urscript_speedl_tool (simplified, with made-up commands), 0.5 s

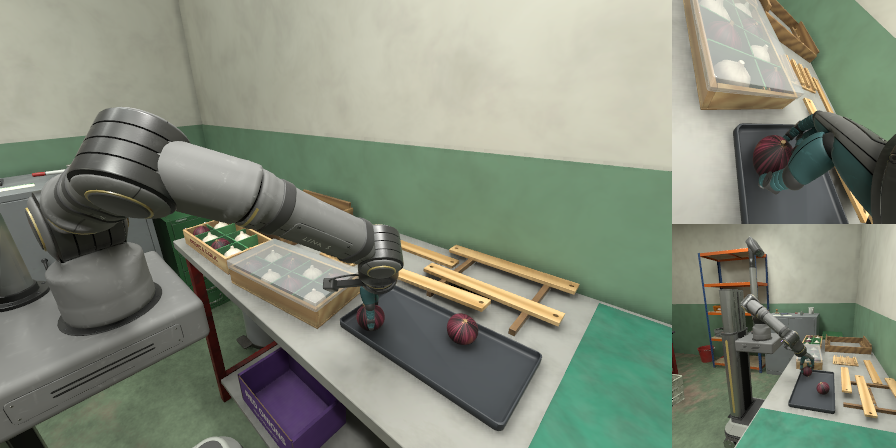R 52 406 511, 0 100 -3, 10 2 100, 33, tips 13 7 105, 13 69 106, 5 36 61. Base. Camera 1204, -2 38 92, 100 4 0

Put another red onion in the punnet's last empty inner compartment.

speedl(in_tool([0.024, 0.019, -0.121, 0.00, -0.01, -0.09]), a=5)
rq_move(197)
set_thumb([0.000, 0.005, 0.000])
set_index([0.000, -0.005, -0.002])
set_middle([0.000, 0.000, -0.006])
set_base([0.000, 0.000, 0.000])
